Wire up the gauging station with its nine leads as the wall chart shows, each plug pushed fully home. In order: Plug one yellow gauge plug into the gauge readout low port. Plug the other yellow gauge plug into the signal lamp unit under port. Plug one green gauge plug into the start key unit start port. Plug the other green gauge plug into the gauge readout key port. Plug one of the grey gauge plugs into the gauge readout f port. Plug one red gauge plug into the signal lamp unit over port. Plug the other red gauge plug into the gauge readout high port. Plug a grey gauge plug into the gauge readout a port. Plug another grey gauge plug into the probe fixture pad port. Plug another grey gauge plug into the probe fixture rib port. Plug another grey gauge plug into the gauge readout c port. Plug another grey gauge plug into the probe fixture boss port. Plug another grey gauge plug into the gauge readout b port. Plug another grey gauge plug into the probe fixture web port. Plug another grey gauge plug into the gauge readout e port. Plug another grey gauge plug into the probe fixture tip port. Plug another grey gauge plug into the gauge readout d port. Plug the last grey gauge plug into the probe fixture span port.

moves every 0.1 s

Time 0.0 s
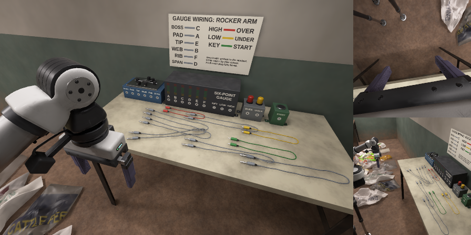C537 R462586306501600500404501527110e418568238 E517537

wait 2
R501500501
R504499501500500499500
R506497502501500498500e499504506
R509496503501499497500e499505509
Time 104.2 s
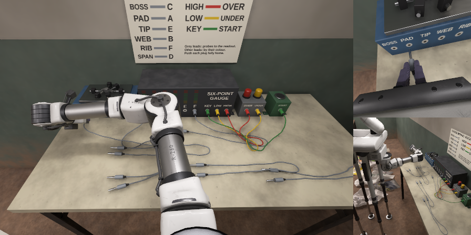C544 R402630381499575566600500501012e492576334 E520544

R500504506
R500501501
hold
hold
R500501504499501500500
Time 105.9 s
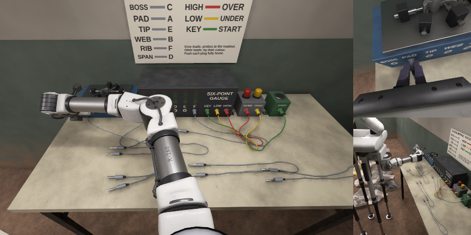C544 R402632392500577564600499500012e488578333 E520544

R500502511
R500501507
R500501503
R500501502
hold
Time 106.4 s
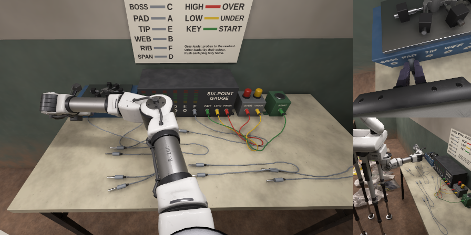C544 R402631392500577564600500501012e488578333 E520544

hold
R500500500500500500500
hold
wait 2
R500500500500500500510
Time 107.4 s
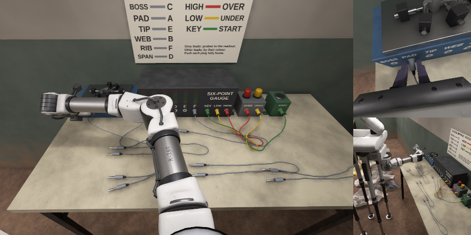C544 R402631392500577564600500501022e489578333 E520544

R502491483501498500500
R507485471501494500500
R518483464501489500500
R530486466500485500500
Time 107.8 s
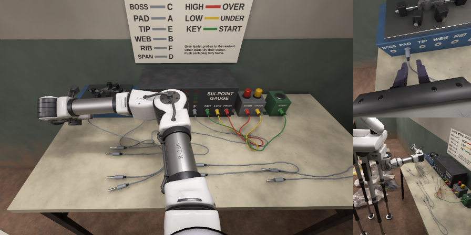C544 R405626382494576565600500509022e497574334 E520544

R541491474499483500500
R549496483499483499500
R553499490500484499500
R554501494500484499500
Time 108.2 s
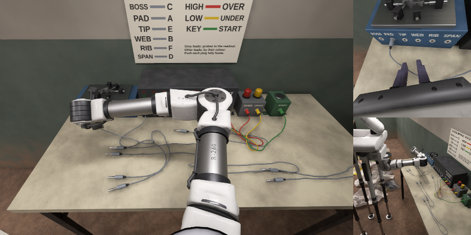C544 R426623373477575562594500535022e525572333 E520544

R554501495499483499500
R553501495499483500500
R553501494499483500500e566498465
R554502494499484500500e562496460
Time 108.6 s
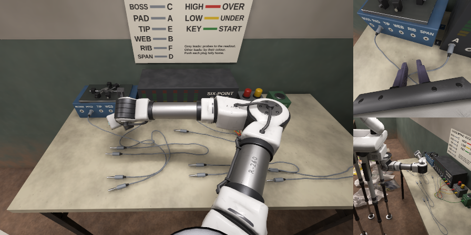C544 R448623371463575554583500556022e554572322 E520544

R554502494500484500500
R553502495500483500500
R553501494499483500500
R554500495499484500500
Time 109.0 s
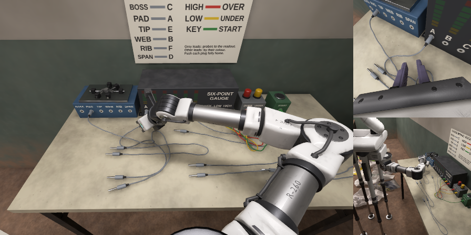C544 R471623369451575544567500574022e576571304 E520544

R554501495500484500500e533506454
R553501495500483499500e527515458
R553501494500482499500e522525462
R553500495499483500500
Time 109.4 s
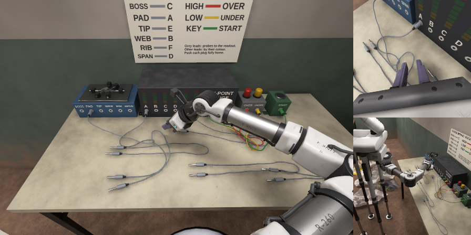C544 R493623367442574532548500588022e588577285 E520544

R554500495499483500500
R553504498499483500500
R550506505500483500500
R540510512500484500500
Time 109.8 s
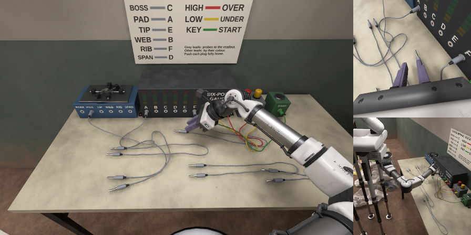C544 R512625367435574520529500596022e592587277 E520544

R521512519500488499500
R504512519499492499500
R498507511
R499502504500499499500
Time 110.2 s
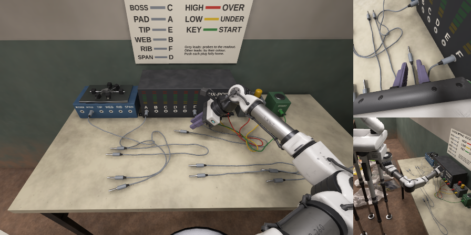C544 R517629373433574511517501599022e589590284 E520544

hold
hold
R486509500500499500500
R474517499500497500500
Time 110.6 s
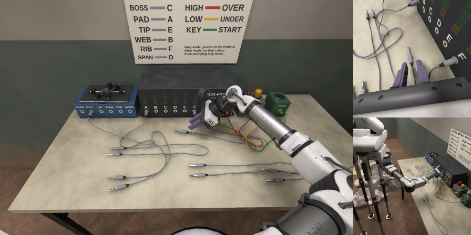C544 R516630374434574511516500599022e588590285 E520544

R475523500
R487523500
R495517500
R498510500
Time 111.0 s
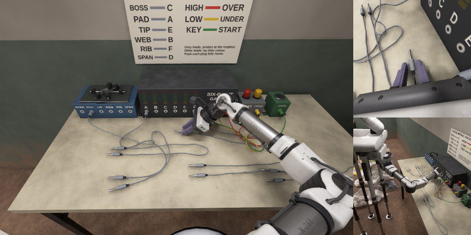C544 R508639374434574509514500599022e586595287 E520544

R500505500
hold
hold
R500501500500500500478
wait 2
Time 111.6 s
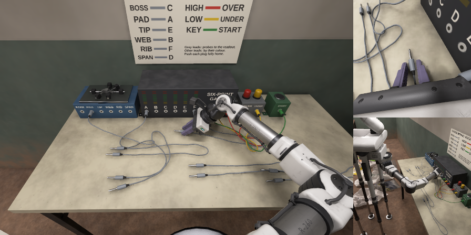C544 R508640374433574510514500599022e586595287 E520544

hold
hold
hold
R499494501500502499500
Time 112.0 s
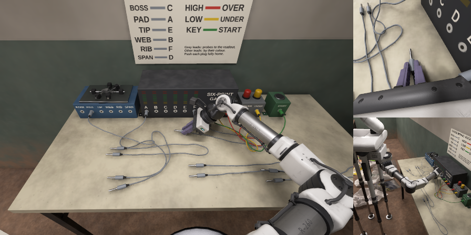C544 R508640373433574509514500599011e586595287 E520544

R498481501501507499500
R491471501501512500500
R481470500501517500500
R472476501500519500500
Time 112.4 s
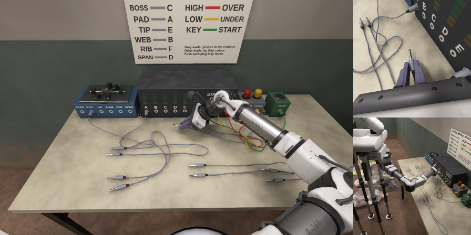C544 R504630374436575520529499596012e588588286 E520544

R465484502500520500500
R461492502501520501500
R460497501501521501500
R460499501500521501500
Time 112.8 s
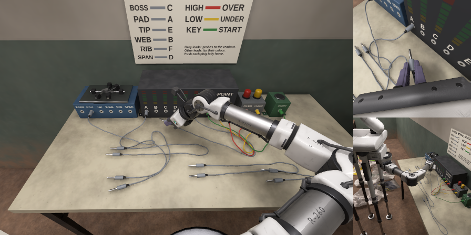C544 R489626375445575537556499583012e586575291 E520544

R459499501500520501500
R459499501500520500500
R460499501501520500500
R460499502501521501500
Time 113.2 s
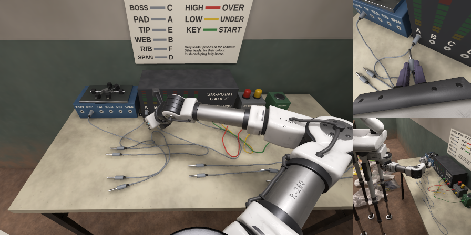C544 R472626375458575551576499564012e575568304 E520544

R460499502501521501500e462505539
R460499502501521501500
R460498502501521501500
R460499502501521501500
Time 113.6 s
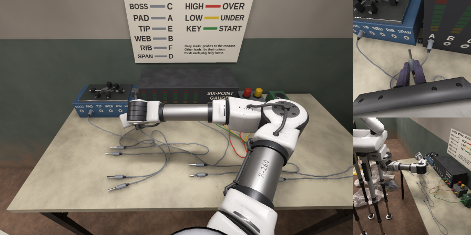C544 R458625375472574561590500543012e558570320 E520544

R460501504500521500500
R461504506500520500500e437502529
R465507510500519501500
R474510514501516501500
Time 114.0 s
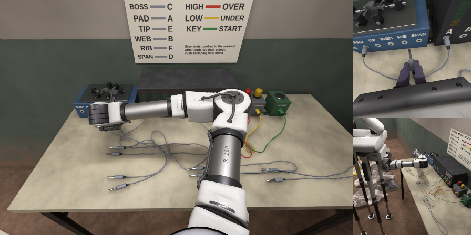C544 R440627378493575566599500511012e533572331 E520544

R485513516501510500500
R494511513500505500500
hold
hold
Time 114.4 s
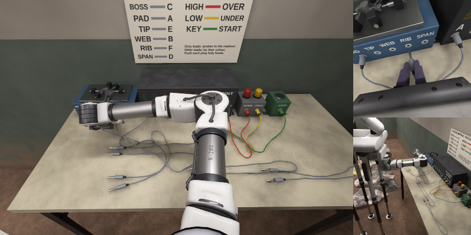C544 R436631382499575566600500501012e524575334 E520544

R500500500
hold
R500500502
R499499506499500500500
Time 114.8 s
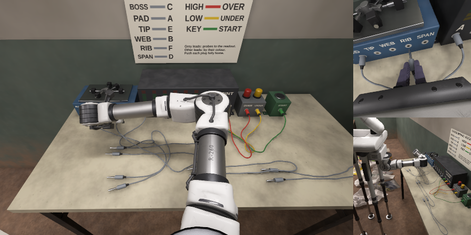C544 R436631383499575566600500501012e524575334 E520544

R499498509
R499499510499501500500
R500499510
R500499512500500500500
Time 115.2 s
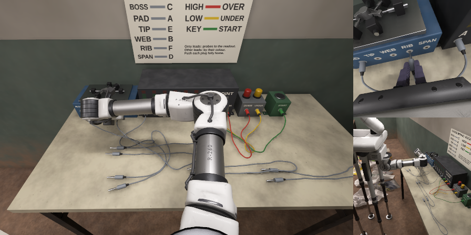C544 R435631387500576565600500500012e523575334 E520544

R500499513
R500499514
R500500515
R500501517
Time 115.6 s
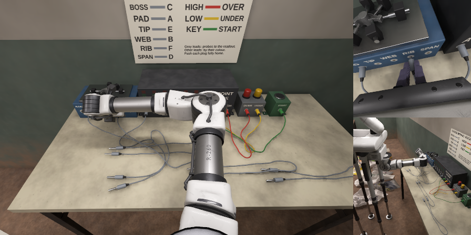C544 R435631392500577564600500501012e522575334 E520544

R500502517
R500501511
R500501510
R500501511
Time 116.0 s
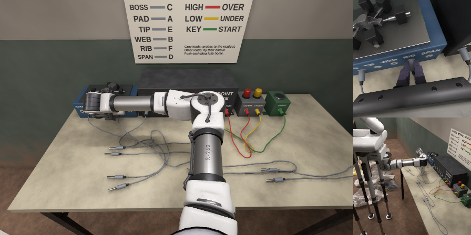C544 R435631393500577564600500501012e521575335 E520544

R500501510
R500501505
R500500503
hold
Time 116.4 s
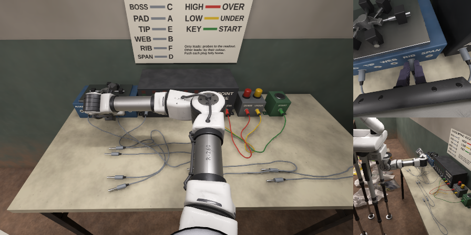C544 R435631393500576564600500501012e522575334 E520544

hold
R500500500500500500500
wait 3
R500500500500500500510
hold
hold
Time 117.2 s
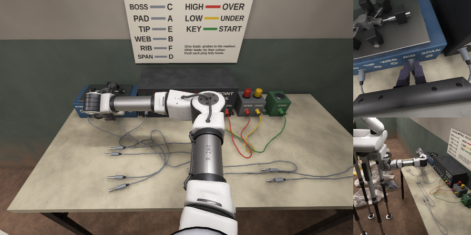C544 R435631393500577564600500501012e522575334 E520544

hold
hold
hold
hold
R501494494501498500500
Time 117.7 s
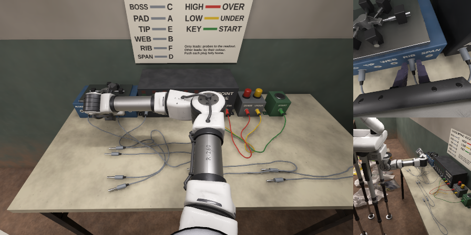C544 R435631393500577564600500501022e522575334 E520544

R501486486501495500500
R503484481501489500500
R504488480500484500500
R505493481500480500500
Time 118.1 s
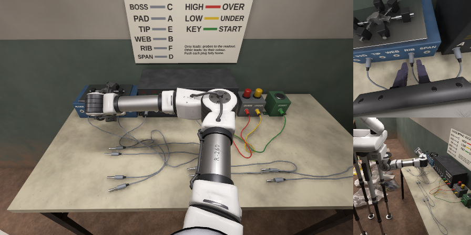C544 R436625386490576565599500515022e530572332 E520544

R505495480500479499500
R507496479500480499500
R508497479500480500500
R508499480500480500500
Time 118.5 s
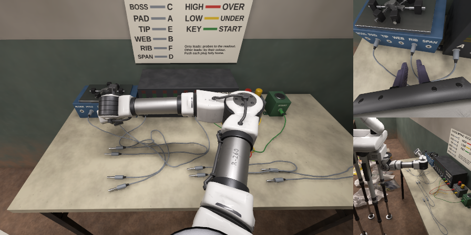C544 R439623379474575561592499540022e543571328 E520544

R508500480499480500500
R509500480499480500500
R510501479499480500500
R510501479500479500500
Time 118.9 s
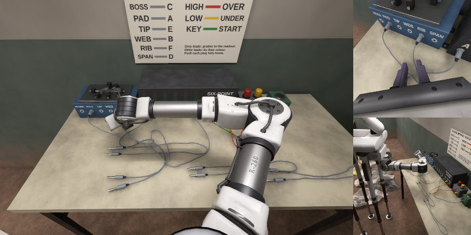C544 R443623369456575549574500567022e556571321 E520544

R509501480500479500500
R509501480499480500500
R510501480499480500500
R510502479500480500500
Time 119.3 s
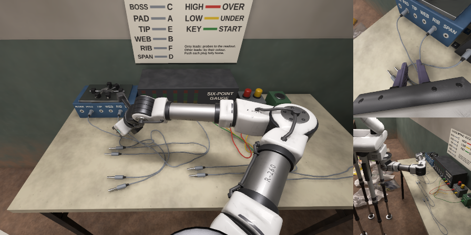C544 R446623362445575537555500584022e565570314 E520544

R509502479500480500500
R509503479499479499500
R508503480499479499500
R507505480500480500500
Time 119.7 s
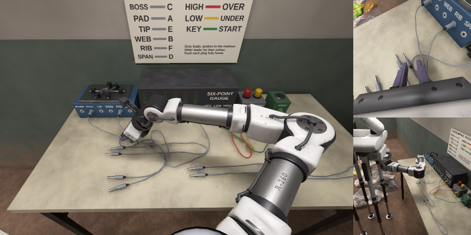C544 R450624352436575517525500597022e571573309 E520544

R506507480500480500500
R503510484500483500500
R498511490499487500500
R497509496499493500500
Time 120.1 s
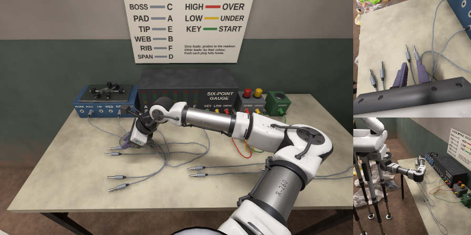C544 R452627346433574501501499600022e572581308 E520544

R498504499
hold
hold
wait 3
R500500501
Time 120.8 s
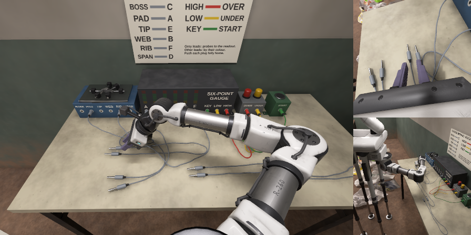C544 R451628345433574500499500600022e572582309 E520544

hold
hold
hold
R485507495
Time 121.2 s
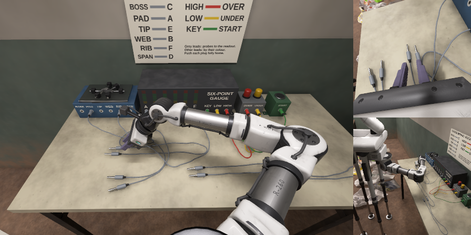C544 R451628346433574500499500600022e572582309 E520544

R472515491500499500500
R472521491
R483523495
R493518498
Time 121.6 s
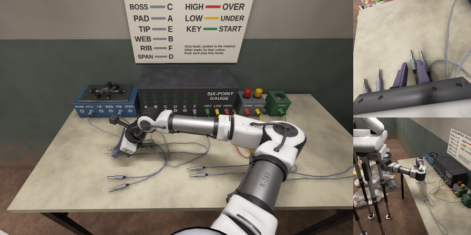C544 R441636342433575499498500600022e565584315 E520544

R498511500
R500505501501500500500
R500502500
hold
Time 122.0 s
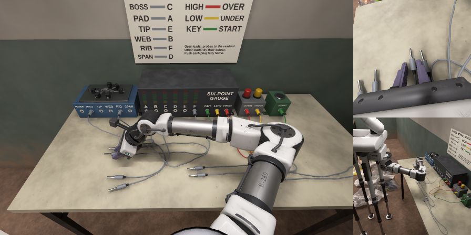C544 R441639343433574499498499600022e565585315 E520544

hold
R500500500500500500478
hold
hold
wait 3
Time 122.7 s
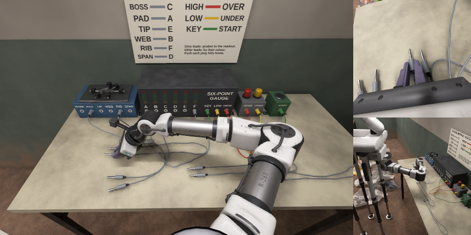C544 R441639342433574499498499600012e565585315 E520544

R500495500500502500500
R501486501500506500500
R503478503500511500500
R506474505500515500500
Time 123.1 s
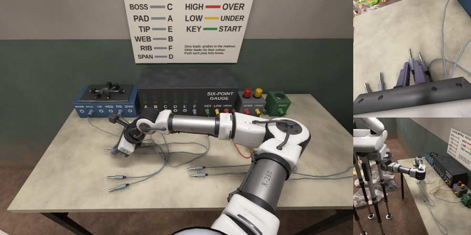C544 R442633343434575507509499600012e566581314 E520544

R511476508500518501500
R515480511500519501500
R519486514500519500500
R521490516500518500500
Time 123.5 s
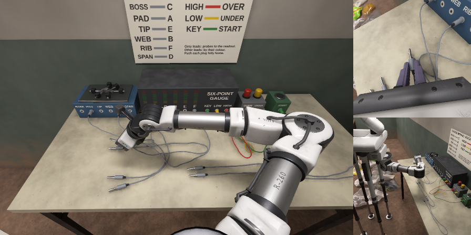C544 R448625348438574524536500593012e570572310 E520544

R523494517500519500500
R524497517501519500500
R524499517501519500500
R523500516500519500500
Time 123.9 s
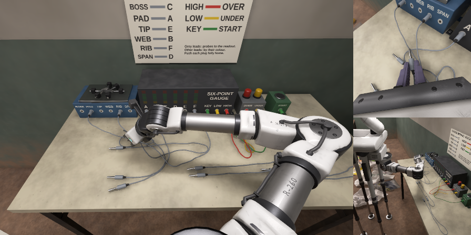C544 R457624355445574538557499582012e574571305 E520544

R523500516500519500500
R524500517500518500500e505501494
R524500517500518500500e504499495
R524500517500519500500
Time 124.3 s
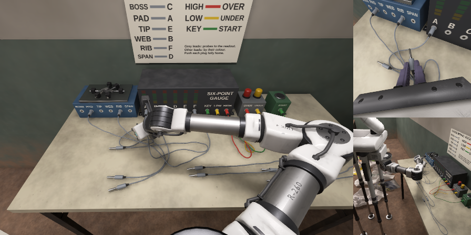C544 R467624361457574551576500565012e577572303 E520544

R524500517501519500500
R524499517501519500500
R524500516500519500500
R523501517500519500500
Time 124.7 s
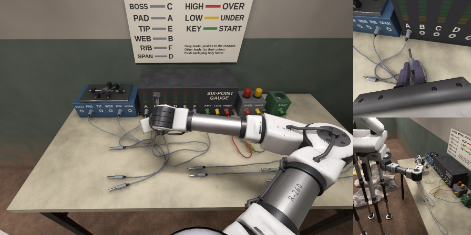C544 R478624369474574562592500538012e577573302 E520544

R522502518500519500500
R521504519500518500500
R519506520501518500500e491502510
R516508520501518499500
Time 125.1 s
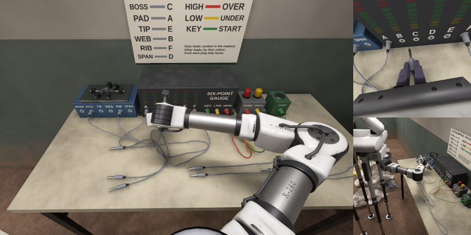C544 R486626377491574567599500513012e575575305 E520544

R512509519500514499500
R506511517500508500500
R503508512500504500500
hold
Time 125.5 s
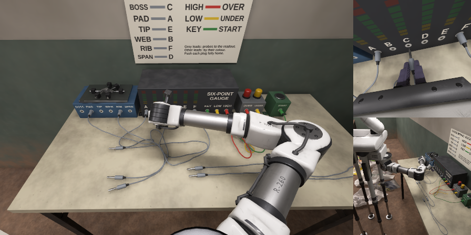C544 R489630383499575567600500501012e571577309 E520544

R500501501
R500500500
hold
R500500502499500500500
R499500506498500500500
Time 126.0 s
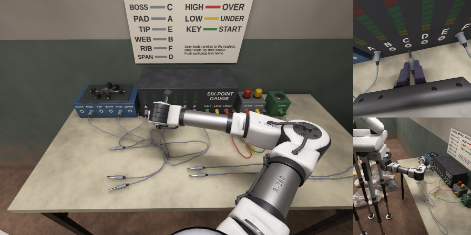C544 R489630384499575566600500501012e571577309 E520544

R498500509497500500500
R498500509
R499500510
R500499512
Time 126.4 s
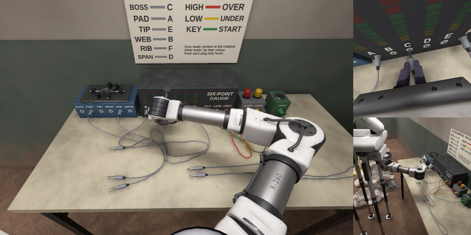C544 R488631387500577564600500501012e569577311 E520544

R500500514
R500499514
R500500515
R500501517
